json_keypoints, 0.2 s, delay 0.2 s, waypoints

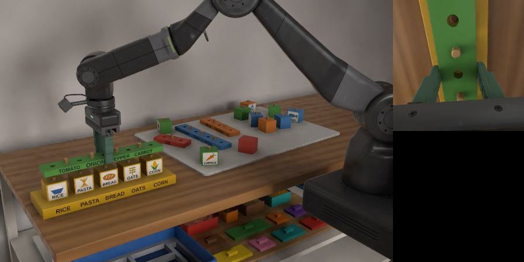R 493 510 105, 0 0 -100, 100 0 0, 48. Base. Camera -518 902 541, 79 -52 -33, -55 -83 1
{"arm": {"points": [493.6, 510.1, 224.9, 459.3, 510.0, 105.0, 527.1, 509.8, 104.8]}, "base": [0.0, 0.0, 0.000]}

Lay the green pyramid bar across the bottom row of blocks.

{"arm": {"points": [493.5, 509.8, 214.1, 464.2, 509.7, 94.2, 521.8, 509.5, 94.0]}, "base": [-0.2, -0.4, 0.000]}
